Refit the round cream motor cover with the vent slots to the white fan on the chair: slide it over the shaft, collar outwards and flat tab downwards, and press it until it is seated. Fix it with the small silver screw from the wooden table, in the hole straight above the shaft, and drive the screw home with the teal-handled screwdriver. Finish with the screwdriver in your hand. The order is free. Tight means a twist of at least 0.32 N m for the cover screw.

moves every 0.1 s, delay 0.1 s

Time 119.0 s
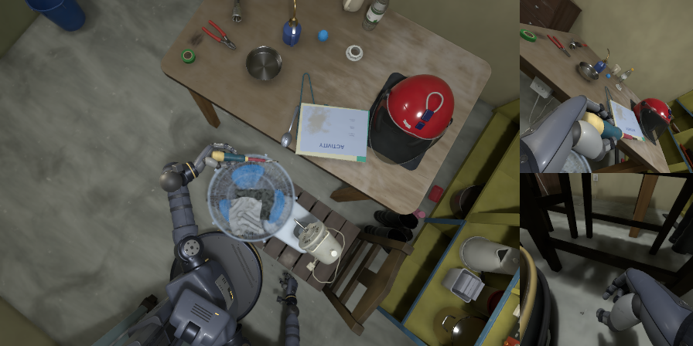C582 R532934151456587523555506583008t515530624i515564625m506543574r490540566l478539560e532832067 L476733298598520491494484402016t515472624i525440625m505442624r490457556l478459551e406795293

R499519500e501519499 L500519500e497518499
R500513500e504514498 L500514500e492512498
R500507500e503507499 L499507500e494506499
R500502500e501502500
Re499500500
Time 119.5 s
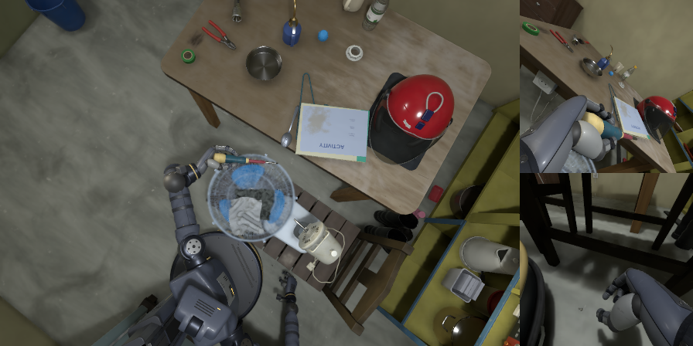C582 R532942151456587523555506583008t515530624i515564625m506543574r490540566l478539560e533840067 L476741298598520491494483402016t515472624i525440625m505442624r490457556l478459551e404803292

hold
hold
R497505503501500500500 L500500499
R494511505502499500500
R489519508503499500500
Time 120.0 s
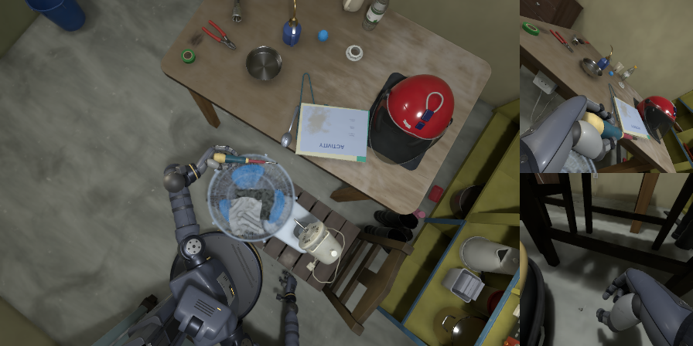C582 R532942151456586524555506583008t515530624i515564625m506543574r490540566l478539560e532841067 L476741298598520491494483402016t515472624i525440625m505442624r490457556l478459551e404803292

R486524510504499500500
R485525511505499501500 Lt503472489i495519491
R487524509504499500500
R488522508502500500500
R489520507501500500500 Lt504468487i500519492m500514492
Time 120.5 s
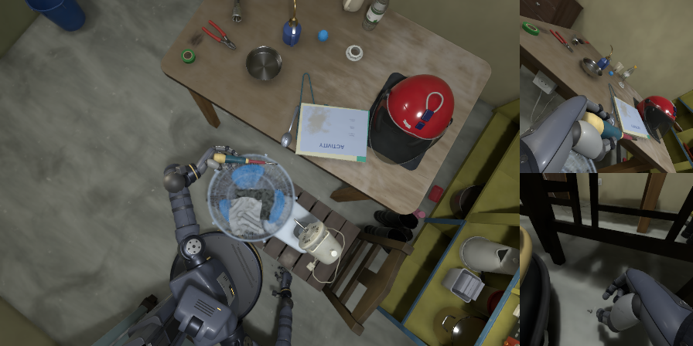C582 R525954156454584529553500585008t515530624i515564625m506543574r490540566l478539560e521856070 L476741298598520491494484402017t515472624i521439625m505442623r490457556l478459551e404803292

R491517506 Lt504465485i500520491m500515491
R492516505 Li499521490
R494514504 Li497522490m499515492
R496511503 Lt504466485i498521491
R497506501
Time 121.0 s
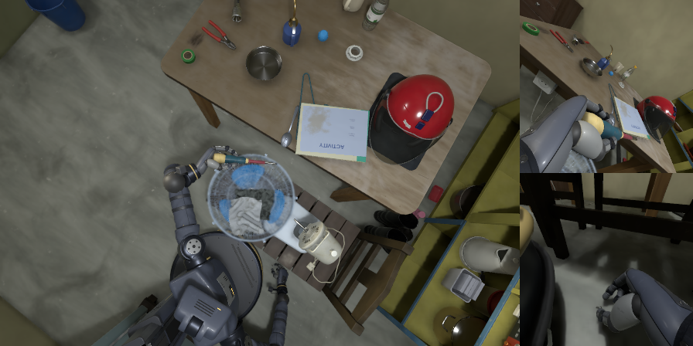C582 R521963159454584529553499585008t515530624i515564625m506543574r490540566l478539560e515864076 L476741298598520491494484402016t516472624i522439625m506442623r490457556l478459551e404803292

Lt503467486m501515491
hold
Lt503466485i501521491
Lm498514493
Lt502467486m497513493
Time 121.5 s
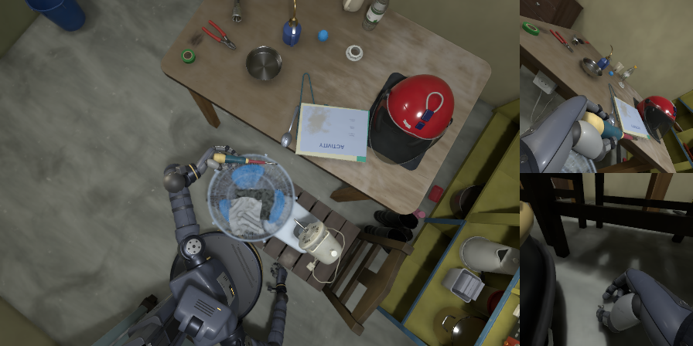C582 R520965160454584529553499585008t515530624i515564625m506543574r490540566l478539560e514865077 L476741298598520491494484402017t516472624i521439625m508441624r490457556l478459551e404803292

R501502500 Lt502469488m497513494
R501505500501500500500 Lt503471488m498513493
R501506500 Lt503472489
Li495519492
hold
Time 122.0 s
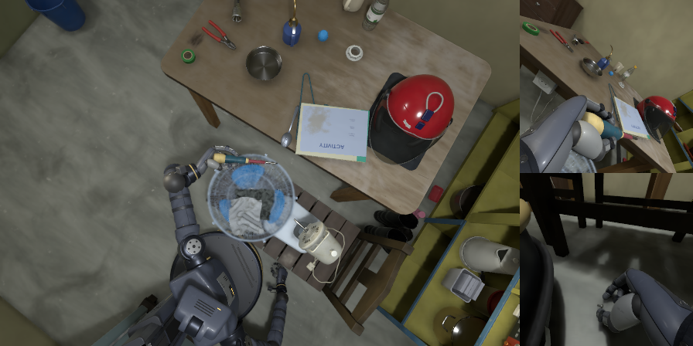C582 R520966160454584530553499585008t515530624i515564625m506543574r490540566l478539560e512866078 L476741298598520491494484402016t515472624i525440625m506441623r490457556l478459551e404803292

Lt504472489
hold
R500502500
R499503500
R499503500
hold
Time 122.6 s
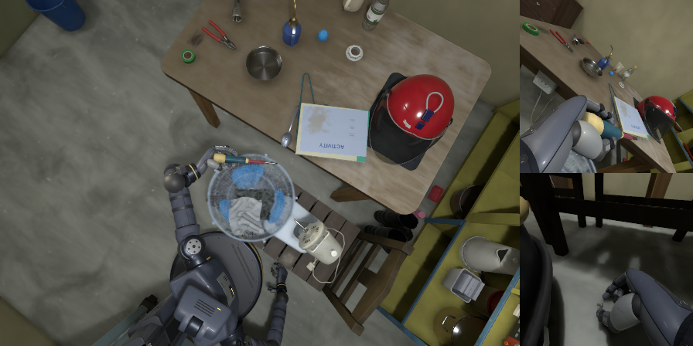C582 R520967160454584530553499585008t515530624i515564625m506543574r490540566l478539560e512867078 L476741298598520491494484402016t515472624i525440625m506441623r490457556l478459551e404803292

hold
Rt500499501
Lt505471489i495519491
R499501501498500501500t500502500i500498500
R499501501495499503500t501513496i502487496m500500498r500500498l501500498
R499501500495499503500t502524491i504476491m500500497r500500497l501500497
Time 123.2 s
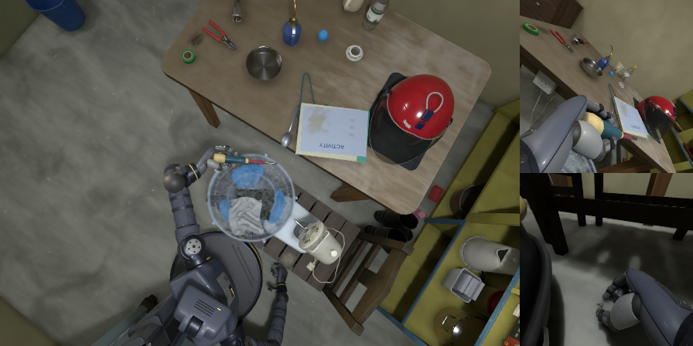C582 R520967160453584528553501585007t515531624i516563625m506543574r490540566l478539560e513866079 L476741298598520491494484402016t515472624i523440625m506441623r490457556l478459551e404803292

R500501500497500501500t503530486i505472486m500500497 Lt505469488m499514493
Rt502518492i503484492m500500497r500500497l501500497
Rt500508497i501492497m500500497r500500497
Rt500507498i501494498m500500497l501500498 Lt505468487i497520491m500515492
Rt500505498i501495498m500500497r499500497l500500498
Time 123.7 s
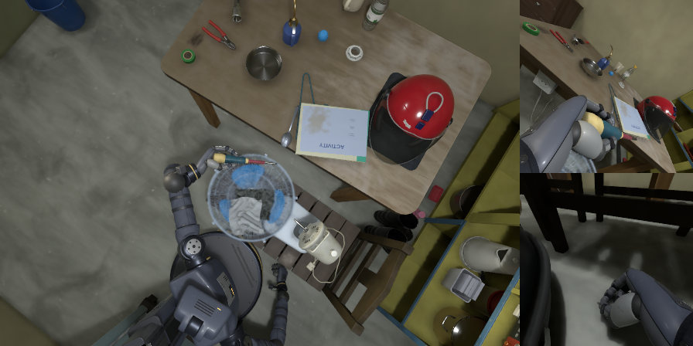C582 R520967160452584525553505585000t517543621i517551622m506544569r491540561l480539555e517865080 L476741298598520491494484402016t515472624i523440625m505442623r490457556l478459551e404803292

Rt500503500i501496499m500500497l500500498
Rt499498501i499501501m500500497r500501497
Rr500501499l500501499
R500500500t499497502i499503502m500501499r500502500
R500499500t499497501i499504501m500500501l500501500
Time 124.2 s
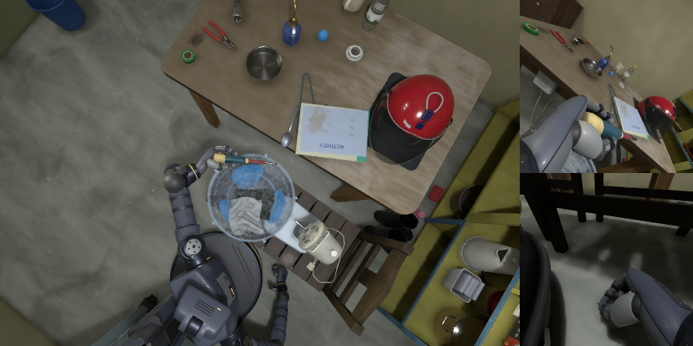C582 R520967159452584525553505585000t516541622i517552623m507544565r490540558l479540553e517864080 L476741298598520491494484402016t515472624i523440625m504442623r490457556l478459551e404803292

R500497500t499497501m500500502r500501502l500500502
R500496500i500502501m500499503r500500503
R500496500t499494501i499506501m500500505r500499504l500499504
Ri499505501
Rm500500503
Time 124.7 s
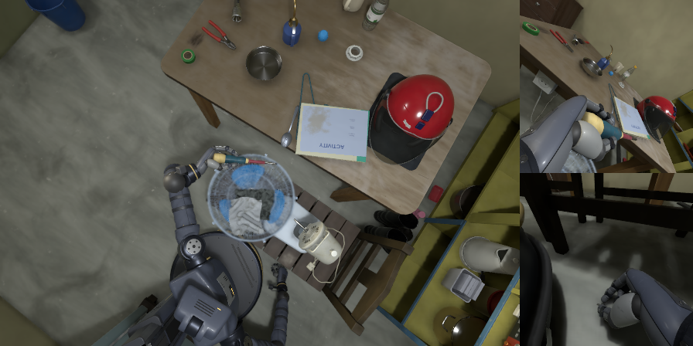C582 R520966159452584525553506585000t515536624i516558625m507544570r490541562l478539556e518863079 L476741298598520491494484402016t515472624i523440625m504442623r490457556l478459551e404803292

Rm500500502r500500502l500500502
R500500500m500500502
R500501500500501500500m500500502r500500502
R499503500501503500500m500500502r500500502l501500501
R499504500
R499504499
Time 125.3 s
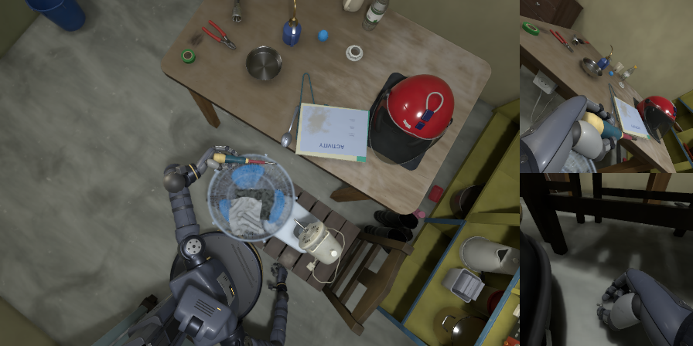C582 R520966159452584526555505584004t515533624i515561625m507544574r490541565l479539559e517864079 L476741298598520491494484402016t515472624i523440625m504442623r490457556l478459551e404803292

hold
hold
R499501500504501498500
R498501499506501496500 Lt504469487
R498501499505500496500
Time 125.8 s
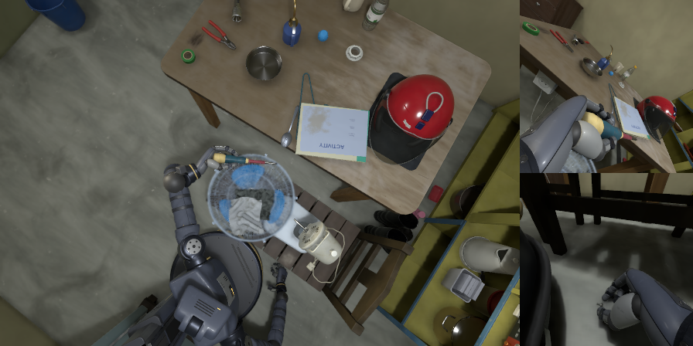C582 R520967159454584530556501583004t515533624i515561625m507544574r490541566l479539559e514866079 L476741298598520491494484402016t515472624i523440625m504442623r490457556l478459551e404803292

hold
Rt500499501
hold
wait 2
R499501501498500502500
R499500502497500503500t499499500
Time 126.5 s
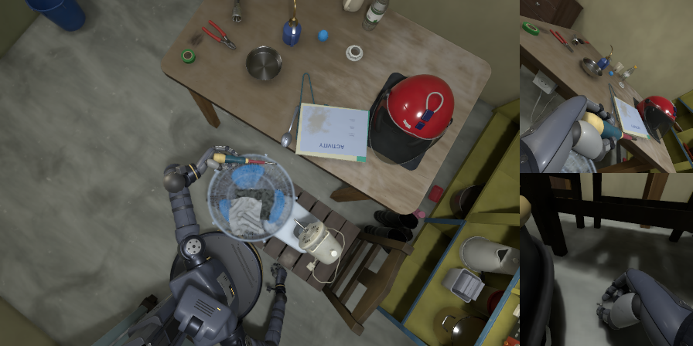C582 R520967159456584532555497583004t516533624i515561625m507544574r490541566l479539559e510867077 L476741298598520491494484402016t515472624i523440625m504442623r490457556l478459551e404803292

R499500502497500502500t499498500
hold
hold
hold
R501499499
hold
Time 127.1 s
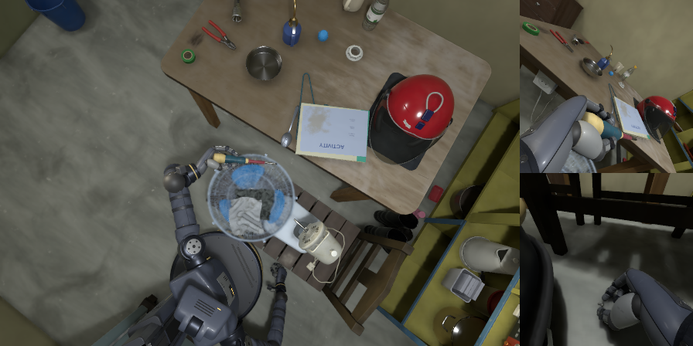C582 R519967160454584529555502583005t515532624i515561625m507544574r490541566l479539559e513866078 L476741298598520491494484402016t515472624i523440625m504442623r490457556l478459551e404803292

Rt500501500
R501500500
hold
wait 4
R499500501
hold
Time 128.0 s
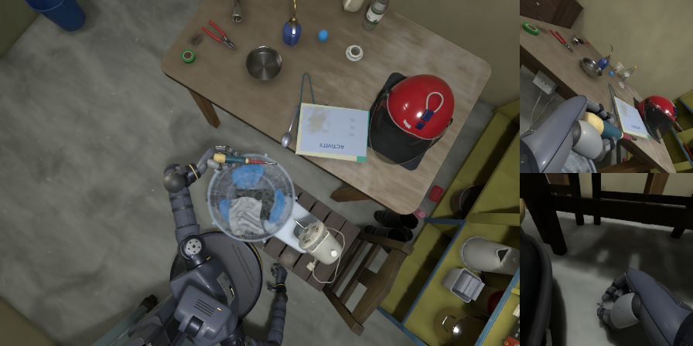C582 R520967159454584529555502583004t515533624i515561625m507544574r490541566l479539559e513866078 L476741298598520491494484402016t515472624i523440625m504442623r490457556l478459551e404803292

R499500501
hold
hold
hold
hold
R500501500
hold
hold
hold
hold
Rt500499500
R500500500
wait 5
Rt500505500i500495500 Lt503469487i497521491m501514493
R500499500
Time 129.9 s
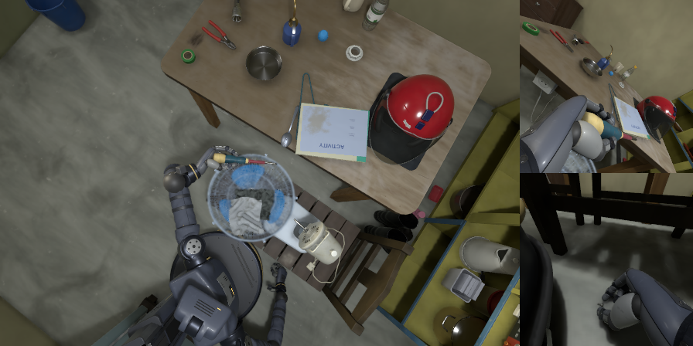C582 R520967160454584529555502583004t515533624i515561625m507544574r490541566l479539559e513866078 L476741298598520491494484402016t515472624i523440625m504442623r490457556l478459551e404803292

Ri501495500
R500500500t500505500i501495500 Lt503470488i494520490m500512494
Rt500504500i501495500 Lt504471489i493519491m499511495
Rt500504500 Lt504472490m499510495
Rt500503498i500496498m500500499r500500499 Lt505474491i492517492m499509496
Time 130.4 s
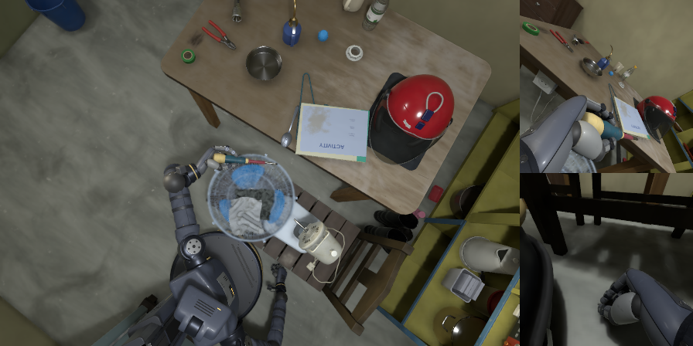C582 R519967160454584529555502583000t515539625i517554626m507544574r490541566l479539559e513866078 L476741298598520491494484402016t513472624i523441625m506441624r490457556l478459551e404803292

Rt500503498i500496498m500500497r500500497l500500498 Lt506473490i497516493m500510495
Rt500503498 Lt507471489m499511494
Rt500504499i500497499m500500497r500500497l500500497 Lt506470489
Rm500500497r500501498 Lt506468487i498519492m499512494
Lt506467486i498520491m500514493
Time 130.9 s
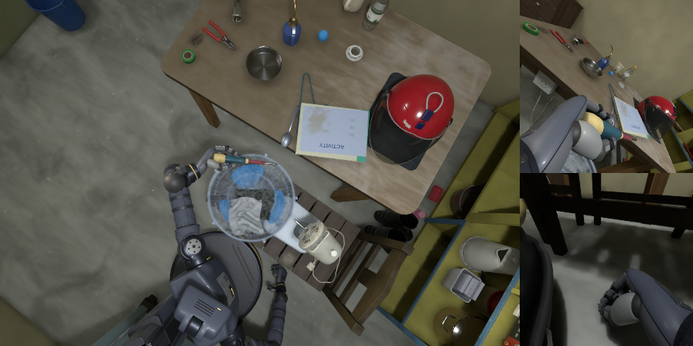C582 R520967160454584529555502583000t515540624i517552625m507544571r490541563l479539557e513866078 L476741298598520491494484402017t514472624i522440625m506441623r490457556l478459551e404803292

Lt507466486
R500500500
R500499500 Li497520491m498513494
R500498500i500497499m500500499r499500499l500501499 Lt505467486m498512494
R500498500 Lt505468487
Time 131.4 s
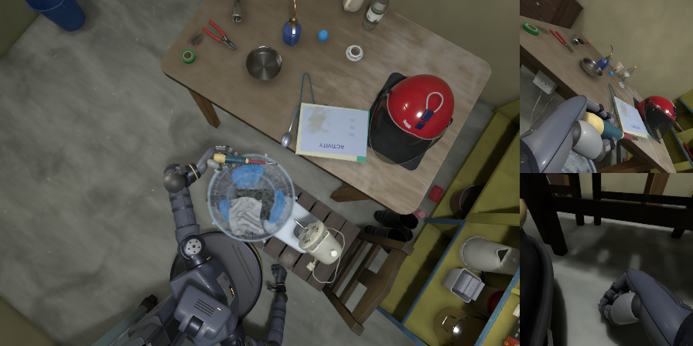C582 R519966160454584529555502583000t515541624i517551625m507544569r490541561l479539556e513865078 L476741298598520491494484402016t515472624i523440625m507441624r490457556l478459551e404803292

R500498500
hold
Lt506469488i497519492
hold
hold
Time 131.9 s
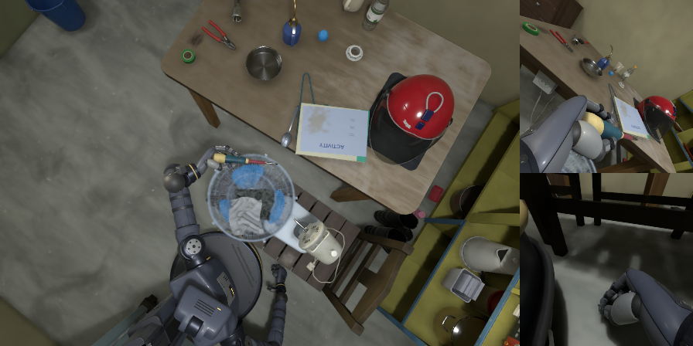C582 R519966160454584529555502583000t515540624i517552625m507544568r490541561l478540555e514865077 L476741298598520491494484402016t515472624i524440625m507441624r490457556l478459551e404803292

R499499501501500501500
R497499502502499503500 Lt506470488
R496500503503499503500 Lt506471489
R497501503503500503500 Lm498511495
R497503502
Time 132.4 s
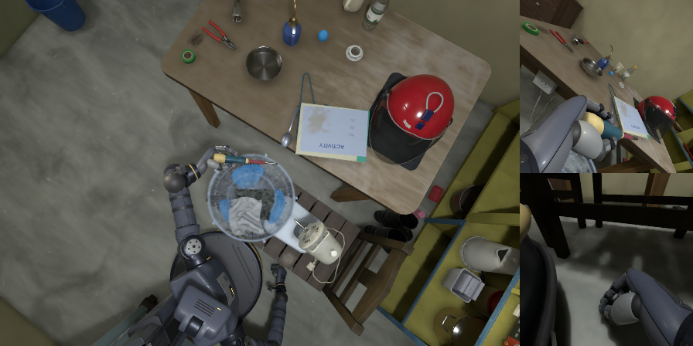C582 R518966160451581531555501584000t515540624i517552625m507544568r490541561l478540555e513866078 L476741298598520491494484402016t516472624i525440625m507441624r490457556l478459551e404803292

R499503501
Lm500512494
R500501500
hold
Ri501497499
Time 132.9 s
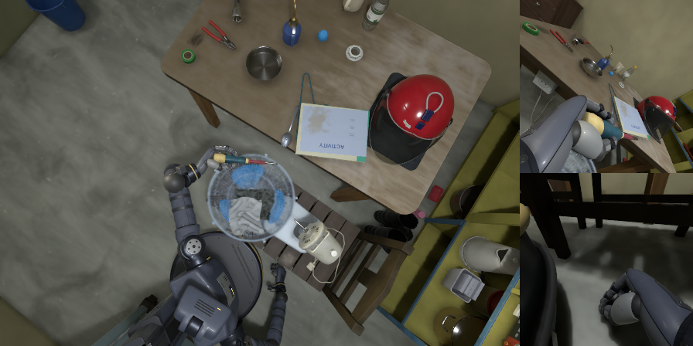C582 R518967161450581532555501584000t515540624i517552625m507544568r490541561l478540555e512867079 L476741298598520491494484402016t516472624i525440625m508442624r490457556l478459551e404803292

Lm498511495
R500500499t501502499
R501501499499500500500
R502501498i500497499
R503500497
R504500496
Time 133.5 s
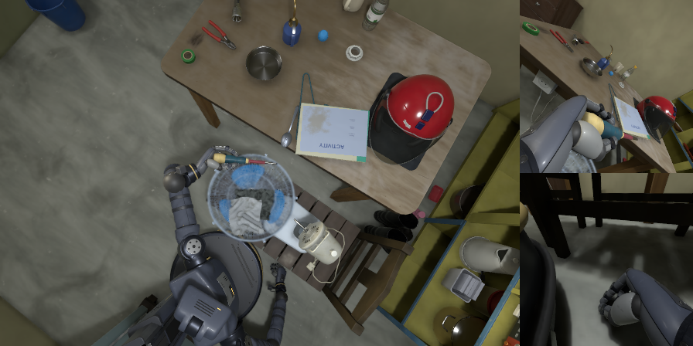C582 R518967161450581531555502584000t515540624i517552625m507544568r490541561l478540555e512867079 L476741298598520491494484402016t516472624i525440625m506442624r490457556l478459551e404803292

R505500496
R505500496t500503499
R505500496
R504500496
R504500496
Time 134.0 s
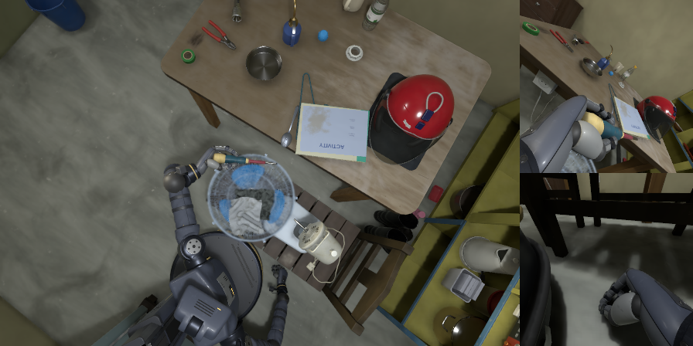C582 R520967158450581531555502584000t515541623i517550625m507544568r490541561l478540555e513866079 L476741298598520491494484402016t516472624i525440625m506442624r490457556l478459551e404803292

R504500496
R505500497
hold
hold
hold
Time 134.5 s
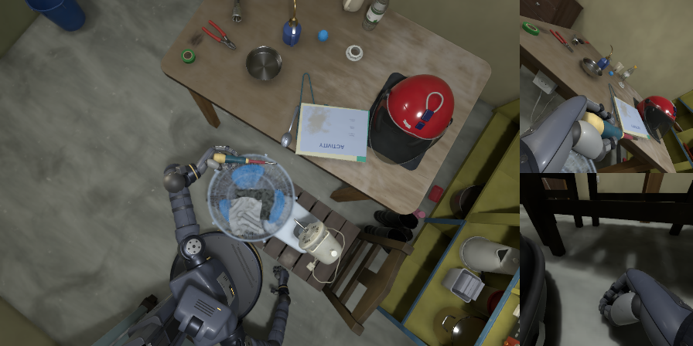C582 R522967157450581531555502584000t515541623i517550625m507544568r490541561l478540555e513866079 L476741298598520491494484402016t516472624i525440625m506442624r490457556l478459551e404803292

R502500498
R504500496
R506500495
R506500494
R507500493
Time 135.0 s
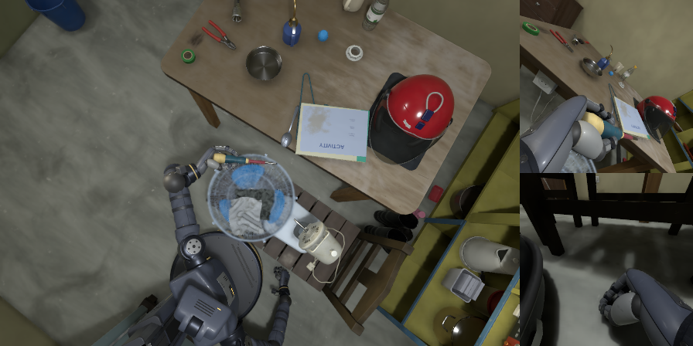C582 R524967155450581531555502584000t515541623i517550625m507544568r490541561l478540555e514866078 L476741298598520491494484402016t516472624i525440625m506442624r490457556l478459551e404803292

R508500492i500498499
R509500492
R509500492
R508499492
R509500492
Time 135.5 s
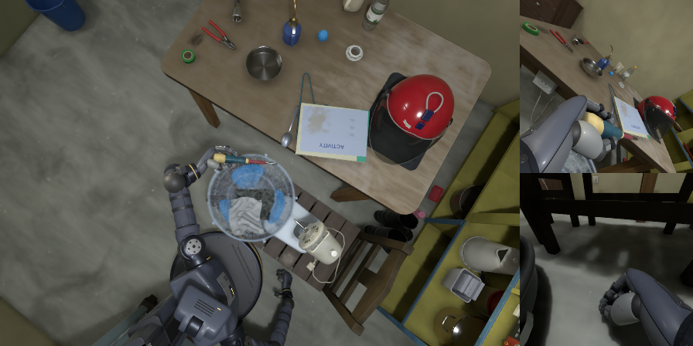C582 R528967151450581531555502584000t515541623i517550624m507544568r490541561l478540555e514865078 L476741298598520491494484402016t516472624i525440625m506442624r490457556l478459551e404803292

R509500492
R509500493t501503500
R509500492
R509500492
R509500492
